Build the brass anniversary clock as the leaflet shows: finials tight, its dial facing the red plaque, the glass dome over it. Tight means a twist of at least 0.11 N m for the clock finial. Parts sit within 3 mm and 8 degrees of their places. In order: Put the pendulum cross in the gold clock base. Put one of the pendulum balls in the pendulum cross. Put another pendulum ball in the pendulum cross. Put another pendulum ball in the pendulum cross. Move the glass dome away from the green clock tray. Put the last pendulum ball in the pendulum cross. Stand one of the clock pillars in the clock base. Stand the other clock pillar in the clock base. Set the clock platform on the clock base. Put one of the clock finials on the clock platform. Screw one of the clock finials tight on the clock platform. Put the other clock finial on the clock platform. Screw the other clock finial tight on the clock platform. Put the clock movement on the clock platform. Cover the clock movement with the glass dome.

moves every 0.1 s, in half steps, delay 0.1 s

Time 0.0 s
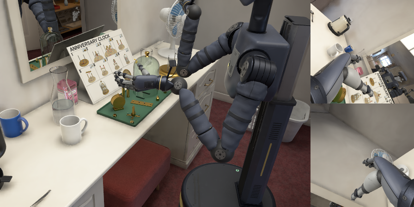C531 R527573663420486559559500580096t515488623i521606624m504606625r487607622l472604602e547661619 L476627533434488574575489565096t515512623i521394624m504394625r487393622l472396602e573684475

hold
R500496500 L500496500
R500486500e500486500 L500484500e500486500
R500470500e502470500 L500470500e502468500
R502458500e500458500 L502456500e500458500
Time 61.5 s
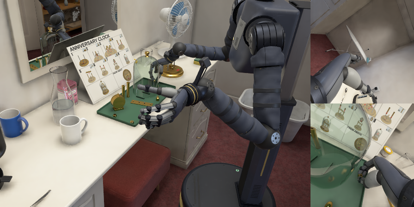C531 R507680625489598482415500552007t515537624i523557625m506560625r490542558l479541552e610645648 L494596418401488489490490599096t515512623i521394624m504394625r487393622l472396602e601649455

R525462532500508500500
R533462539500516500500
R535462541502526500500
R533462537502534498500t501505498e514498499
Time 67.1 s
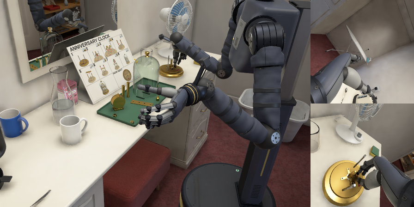C531 R541671669493599508549497587013t515533624i524561625m506561625r490540561l478541555e599657612 L494596418401488489490490599096t515512623i521394624m504394625r487393622l472396602e601649455

R501464440500484502500t500496500r500500502l501499504e517504485
R498466432500474502500r500500502l501499503e525504486
R498468430500468502500r500500502e527502486
R496472431498466502500r500500502l500500501
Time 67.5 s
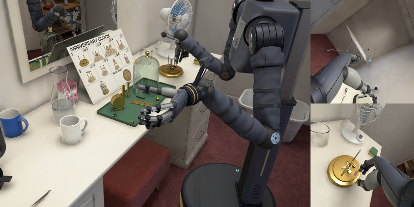C531 R540664655490599507533497594021t515529624i524565625m506565625r490540564l479539559e603658609 L494596418401488489490490599096t515512623i521394624m504394625r487393622l472396602e601649455

R493478435498464502500
R491482437498464502500l500500501
R489486439500466502500
R487488441500466502500r500500501e520500498
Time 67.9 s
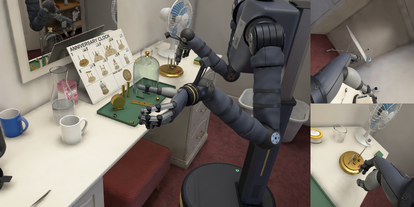C531 R538659641488599503507498600021t515529624i524565625m506565625r490540565l478539559e608658606 L494596418401488489490490599096t515512623i521394624m504394625r487393622l472396602e601649455

R487490443498466502500e520500502
R487494445498464504500e518498500
R485496443498464504500e518500498
R485498439498466502500e514498499
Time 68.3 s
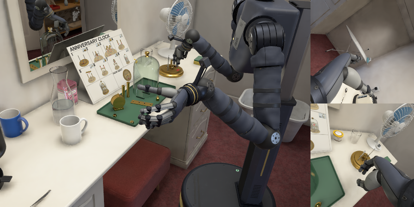C531 R535658627485599498478498598021t515529624i524565625m506565625r490540566l478539560e612658606 L494596418401488489490490599096t515512623i521394624m504394625r487393622l472396602e601649455

R483500436498466502500
R483502434498464502500
R484504430496464502500
R483508422496468502500
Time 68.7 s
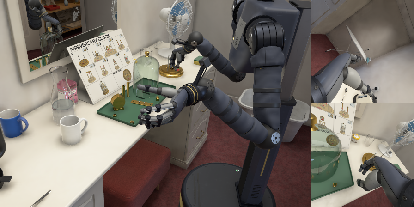C531 R532658614486599494456499590021t515529624i524565625m506565625r490540566l478539560e615658605 L494596418401488489490490599096t515512623i521394624m504394625r487393622l472396602e601649455

R481510412498472502500e497502486
R480496406498480502500e478502474
R478474406500488502500e446502477
R470466409500492502500e419500485
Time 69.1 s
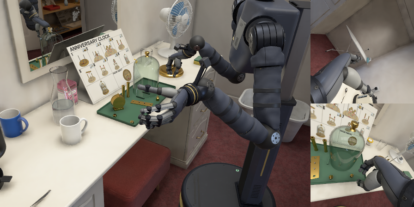C531 R527657594485599491443499582021t515529624i524565625m506565625r490540566l478539560e609658601 L494596418401488489490490599096t515512623i521394624m504394625r487393622l472396602e601649455

R459472412502494502500e406496492
R447482417502494502500e409490482
R439490419502492502500e418484475
R433500420502490502500e419480483
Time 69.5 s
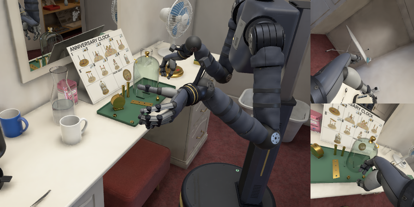C531 R514652573484598492438496578021t515529624i524565625m506565625r490540566l478539560e590656597 L494596418401488489490490599096t515512623i521394624m504394625r487393622l472396602e601649455

R426506423502488502500e414474499
R422516429502488502500e411470509
R421522435502490504500e411464510
R419528439502490504500e415460511
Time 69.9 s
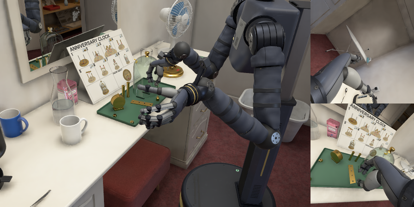C531 R500656559483598494433493574021t515529624i524565625m506565625r490540566l478539560e571649597 L494596418401488489490490599096t515512623i521394624m504394625r487393622l472396602e601649455

R419532441502490504500e417454507
R418536445502490504500e421448503
R416540449500490502500e428444496
R418544453500492502500e433440488
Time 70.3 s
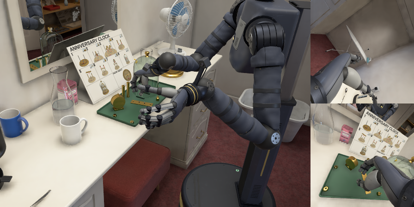C531 R482663547481598495428490568021t515529624i524565625m506565625r490540566l478539560e554638597 L494596418401488489490490599096t515512623i521394624m504394625r487393622l472396602e601649455

R423544457500492502500e439438481
R431542464500494502500e450442474
R440538469498496502500e463448467
R457536482e474460472
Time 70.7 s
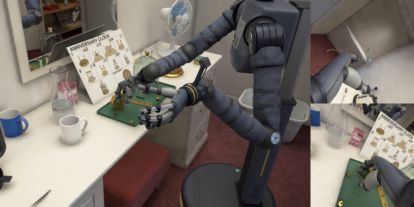C531 R466673539480598496425488565021t515529624i524565625m506565625r490540566l478539560e542626591 L494597418401488489490490599096t515512623i521394624m504394625r487393622l472396602e601649455

R472536494498498502500e485474485
R486526501e495490494
Re498498500
R500502500
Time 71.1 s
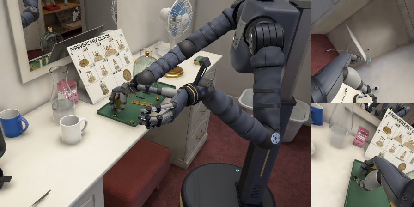C531 R462678538480598495425488565021t515529624i524565625m506565625r490540566l478539560e540622588 L494596418401488489490490599096t515512623i521394624m504394625r487393622l472396602e601649455

hold
hold
R500510500
R498524500e497492492
R496530498e493486487
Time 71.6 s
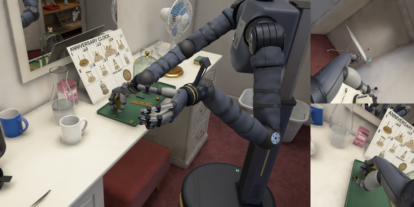C531 R462680538480598495425488565021t515529624i524565625m506565625r490540566l478539560e540621588 L494596418401488489490490599096t515512623i521394624m504394625r487393622l472396602e601649455

R494530496e495486484
R496526496e499494484
R498518498e503498486
R500510498
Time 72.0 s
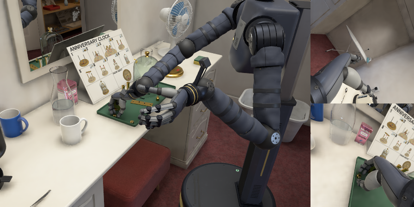C531 R461685538480598495425488565021t515529624i524565625m506565625r490540566l478539560e540620584 L494597418401488489490490599096t515512623i521394624m504394625r487393622l472396602e601649455

R500508502
Rt501499501
hold
Rt501503501i500497501m500496501
Rm500496500
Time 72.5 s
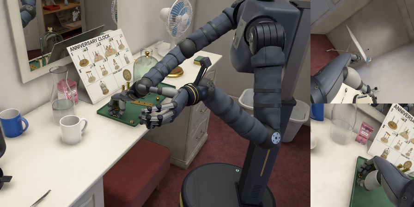C531 R461686537480598494425488565019t514531624i524565625m506564625r490540566l478539560e540619584 L494596418401488489490490599096t515512623i521394624m504394625r487393622l472396602e601649455

Rt501504500i500496500m500495500
Rt501505500i500493500m500494500
Rt501506500
R498508504i500494500m500495500
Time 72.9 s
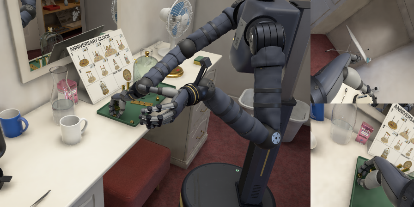C531 R462686537480598494425488565012t514532625i524559626m506558626r490540566l478539560e540619584 L494596418401488489490490599096t515512623i521394624m504394625r487393622l472396602e601649455

Rt501504499i499498499m500499499
Rt502509497i499496498m500498498r500501498l501500499
Rt502512496i498495498m500497498r500500497l501500497
R498506504
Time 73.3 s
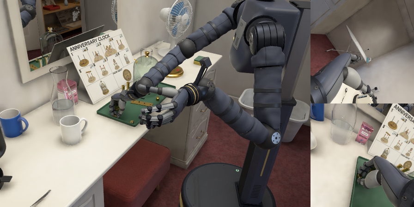C531 R462686537480598494425488565009t514533625i524558626m506556625r490540565l479539559e540619584 L494596418401488489490490599096t515512623i521394624m504394625r487393622l472396602e601649455

R498500506t502512497i499494498m500496499r500500497
R499492506t502509497i499495498m500497499r500500497l500500498
R500486504t502508498l500500498
R500478500i499494498r500500497l500500498
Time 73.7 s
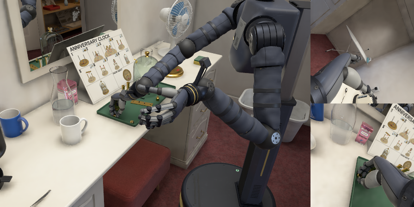C531 R461684538480598495425488565004t514537624i524558626m506555625r490540561l479539556e540619585 L494596418401488489490490599096t515512623i521394624m504394625r487393622l472396602e601649455

R500478498t501504499r500501498l500501498
R500486500m500499500
Rr500501499l500501498
Rr499501499
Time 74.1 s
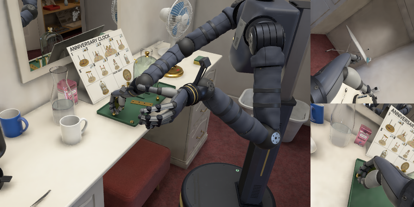C531 R461681537480598494425488565004t514537624i524557625m506555625r490541559l479540554e539619586 L494596418401488489490490599096t515512623i521394624m504394625r487393622l472396602e601649455

hold
R502494500
R508478503e486488519
R503460508e478476528
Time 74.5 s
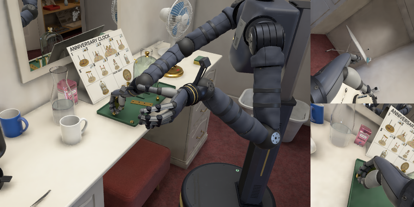C531 R462679538480598495425488565004t514537624i524557625m506554625r490541558l478541553e538618588 L494596417401488489490490599096t515512623i521394624m504394625r487393622l472396602e601649455

R481448512t501506498m500498499r500501499e478468518
R456442520e479464508
R443436535498500498500t501505499m500499499e479466516
R443434555e481472535
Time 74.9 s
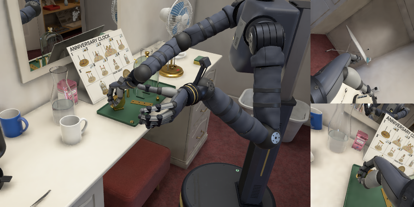C531 R456669541480598495425488565003t514537624i524557625m506554625r490542558l478541552e533611592 L494596418401488489490490599096t515512623i521394624m504394625r487393622l472396602e601649455

R455438577500500498500t502505499e483476559
R468444592498500498500e485480579
R483452601e492486594
R495458604498500498500t501504499i499498500m500499500e502490598
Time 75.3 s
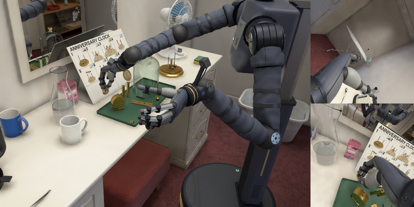C531 R447654561481598493425490565000t515541623i523553624m506554624r490542558l478541552e530606608 L494596418401488489490490599096t515512623i521394624m504394625r487393622l472396602e601649455

R505466605t500503499m500498500e510492599
R501504486500500500500t500500501i500499501m500497501r500498508l501498507e499500488
R497518442i501497501
Rt500500502
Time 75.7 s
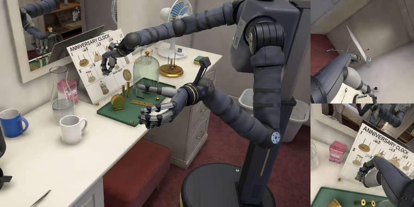C531 R448653566482598492424492565000t515541623i523553625m506552625r490541562l479539556e530606612 L494596419401488489490490599096t515512623i521394624m504394625r487393622l472396602e601649455

Rt500500501i500499500m500499500l500500502
Rt500505499i499497499m500497499l500501500
Rt501509497i498496498m500495498r500500497l500500498
Rt501509497i499495498l501500497
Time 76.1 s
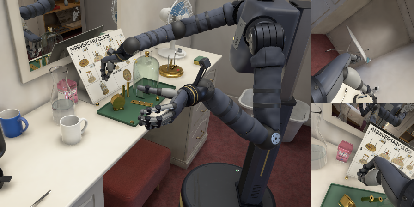C531 R447653566482598493425491565000t515542624i524550626m506550625r490540565l479539559e530606612 L494596418401488489490490599096t515512623i521394624m504394625r487393622l472396602e601649455

Rr500500497l501500497
Rr500500497l501501497
Rr500500497
Rl500500498
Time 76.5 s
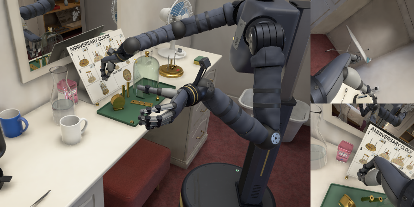C531 R447653565482598493425491565000t515542624i524550625m507550625r490540561l479540555e530606612 L494596418401488489490490599096t515512623i521394624m504394625r487393622l472396602e601649455

Rr500501497l500500498
hold
Rl500501498
Rr500501499
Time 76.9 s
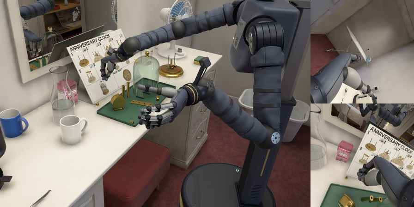C531 R447653565482598493425491565000t515542624i524550625m507550625r490541558l479540553e530606612 L494596417401488489490490599096t515512623i521394624m504394625r487393622l472396602e601649455

Rr500501499l500501499
Rr500501499
Rr500501499
hold
hold
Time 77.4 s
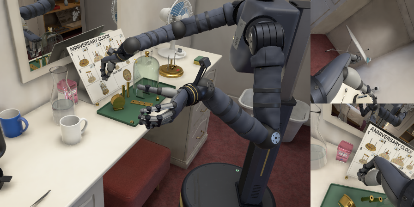C531 R447653565482598493425491565000t515542624i524550625m507550625r490542557l478541552e530606612 L494596418401488489490490599096t515512623i521394624m504394625r487393622l472396602e601649455

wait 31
R500498500e500504502 L500506500e500508500
Re498510504 L500516500e500516500
Re496514504 L500522500e500524498
Re496516504 L500526500e500528498
Re496518506 L500532500e500534500
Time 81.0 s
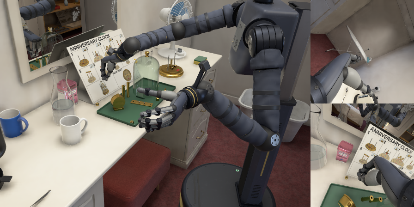C531 R447653565482598493425491565000t515542624i524550625m507550625r490542557l478541552e530609612 L494600418401488489490490599096t515512623i521394624m504394625r487393622l472396602e601654455

Re494520505 L500536500e500538500
Re494522503 L500538500e500540500
Re494522503 L500538500e500540500
Re494522503 L500538500e500540500
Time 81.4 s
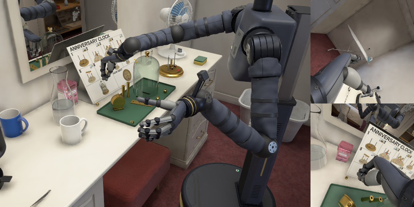C531 R447653565482598493425491565000t515542624i524550625m507550625r490542557l478541552e529613613 L494608418401488489490490599096t515512623i521394624m504394625r487393622l472396602e601662455

Re496520502 L502536500e500538498
Re496518502 L502532502e500534498
Re496516502 L500528502e500528500
R500500500e498512500 L500522500e500522500
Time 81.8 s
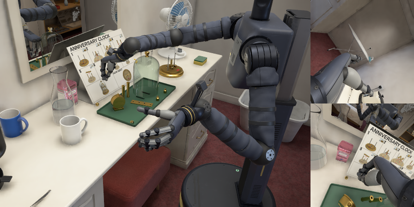C531 R447653565482598493425491565000t515542624i524550625m507550625r490542557l478541552e528617614 L494617418401488489490490599096t515512623i521394624m504394625r487393622l472396602e601669455

Re498508500 L500516500e500514500
Le500508500
hold
hold
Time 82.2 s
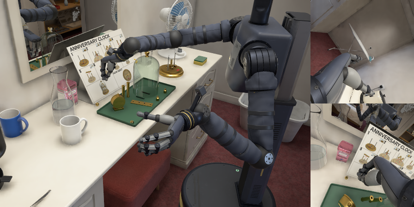C531 R447653565482598493425491565000t515542624i524550625m507550625r490542557l478541552e527618614 L494619418401488489490490599096t515512623i521394624m504394625r487393622l472396602e601671455

hold
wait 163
R502500498
R513498487t500504498i499499499m499500499r500500501l500500501
R524498472t500493500i500509501m500509500r500498503
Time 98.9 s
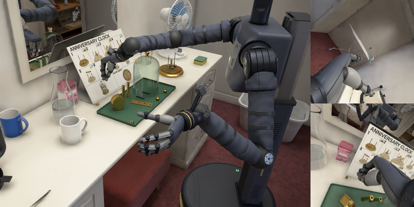C531 R448653564482598493425491565000t515542624i524550625m507550625r490542557l478541552e527619613 L494619418401488489490490599096t515512623i521394624m504394625r487393622l472396602e601671455

R538500457502500498500t500482501i500518501m500517501r500498506l501498505
R547504446502500496500t500479501m500521501r500499504l500499504
R554516434502498494500t500485500i500515499r500500503l500499503
R558528429503498492500r500500502l500500502e500502458
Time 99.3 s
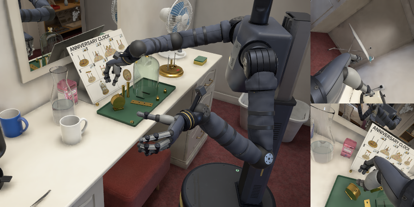C531 R458654553484599494424492565031t515523625i524568626m506571626r490541562l478540556e528621607 L494619418401488489490490599096t515512623i521394624m504394625r487393622l472396602e601671455

R558540427503500492500r500500502e496484455
R554550430505500492500r500500502l501500502e496476453
R551558438505500490500r500500502e502490454
R547558446503500492500l500500502e506510450
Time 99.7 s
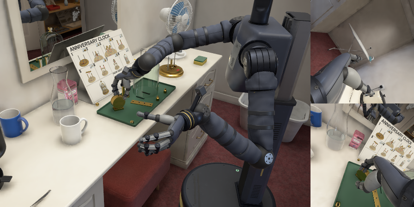C531 R470665538490599497424494564036t515521624i524573625m506573626r490540565l479539559e527618597 L494619418401488489490490599096t515512623i521394624m504394625r487393622l472396602e601671455

R542556453502498494500
R535550461502498494500
R529540470500500496500
R520532478
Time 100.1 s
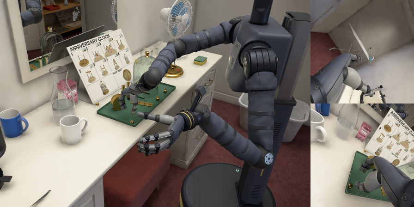C531 R478677528494600499423496564036t515521624i524573625m506573626r490540566l478539560e530623589 L494619418401488489490490599096t515512623i521394624m504394625r487393622l472396602e601671455

R511518487
hold
hold
hold
R500516502
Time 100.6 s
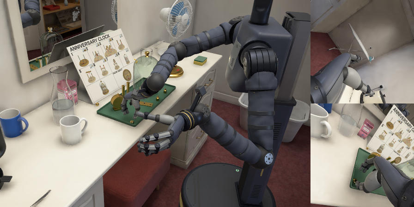C531 R479678527494600498423496564036t515521624i524573625m506573626r490540566l478539560e531624587 L494619418401488489490490599096t515512623i521394624m504394625r487393622l472396602e601671455

R498530500
R498530500
R500520500
R502514500
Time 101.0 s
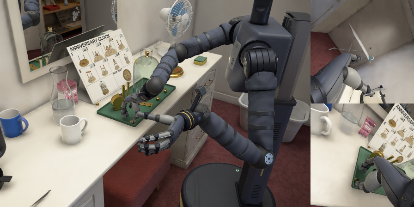C531 R479683527494600498423496564036t515521624i524573625m506573626r490540566l478539560e532627587 L494619418401488489490490599096t515512623i521394624m504394625r487393622l472396602e601671455

R500508500
R498506502
R496506502
R494504503
